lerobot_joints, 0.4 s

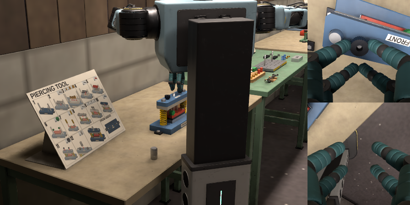R joints 81 71 -76 131 -89 96 -30, 362 -242 298, 0 0 -100, -1 -100 0, 34, tips 19 -25 131, 19 25 131, -19 25 131, -19 -25 131. L joints 88 4 -110 79 -88 70 -136, 447 -40 159, -1 1 -100, -86 52 1, 19, tips 19 18 131, 19 -17 130, -19 -7 128, -19 7 128. Torso joints 854. Base. Camera -1292 521 665, 92 -24 -30, -25 -97 -1
{"right_j1.pos": 80.6, "right_j2.pos": 71.1, "right_j3.pos": -76.5, "right_j4.pos": 131.4, "right_j5.pos": -89.3, "right_j6.pos": 95.6, "right_j7.pos": -29.6, "right_grip.pos": 30, "right_thumb_x.pos": 18.6, "right_thumb_y.pos": -25.4, "right_thumb_z.pos": 131.0, "right_index_x.pos": 18.6, "right_index_y.pos": 24.7, "right_index_z.pos": 131.1, "right_middle_x.pos": -18.6, "right_middle_y.pos": 24.8, "right_middle_z.pos": 131.0, "right_ring_x.pos": -18.6, "right_ring_y.pos": -24.6, "right_ring_z.pos": 130.7, "left_j1.pos": 88.1, "left_j2.pos": 4.2, "left_j3.pos": -110.1, "left_j4.pos": 79.0, "left_j5.pos": -87.7, "left_j6.pos": 70.0, "left_j7.pos": -136.4, "left_grip.pos": 17, "left_thumb_x.pos": 19.1, "left_thumb_y.pos": 18.5, "left_thumb_z.pos": 130.7, "left_index_x.pos": 18.6, "left_index_y.pos": -17.1, "left_index_z.pos": 130.3, "left_middle_x.pos": -18.6, "left_middle_y.pos": -7.3, "left_middle_z.pos": 128.2, "left_ring_x.pos": -18.6, "left_ring_y.pos": 7.2, "left_ring_z.pos": 128.2, "t1.pos": 854.4, "forward.pos": 0.0, "left.pos": 0.0, "turn_left.pos": 0.0}

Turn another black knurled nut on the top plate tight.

{"right_j1.pos": 80.6, "right_j2.pos": 70.9, "right_j3.pos": -76.5, "right_j4.pos": 131.2, "right_j5.pos": -89.4, "right_j6.pos": 95.7, "right_j7.pos": -29.6, "right_grip.pos": 31, "right_thumb_x.pos": 18.5, "right_thumb_y.pos": -25.5, "right_thumb_z.pos": 131.0, "right_index_x.pos": 18.6, "right_index_y.pos": 24.4, "right_index_z.pos": 131.0, "right_middle_x.pos": -18.6, "right_middle_y.pos": 24.9, "right_middle_z.pos": 130.9, "right_ring_x.pos": -18.6, "right_ring_y.pos": -24.8, "right_ring_z.pos": 130.7, "left_j1.pos": 88.4, "left_j2.pos": 4.5, "left_j3.pos": -110.1, "left_j4.pos": 79.3, "left_j5.pos": -87.8, "left_j6.pos": 70.1, "left_j7.pos": -135.1, "left_grip.pos": 16, "left_thumb_x.pos": 18.7, "left_thumb_y.pos": 18.6, "left_thumb_z.pos": 130.7, "left_index_x.pos": 18.6, "left_index_y.pos": -17.2, "left_index_z.pos": 130.3, "left_middle_x.pos": -18.6, "left_middle_y.pos": -7.1, "left_middle_z.pos": 129.0, "left_ring_x.pos": -18.6, "left_ring_y.pos": 7.0, "left_ring_z.pos": 129.0, "t1.pos": 854.4, "forward.pos": 0.0, "left.pos": 0.0, "turn_left.pos": 0.0}
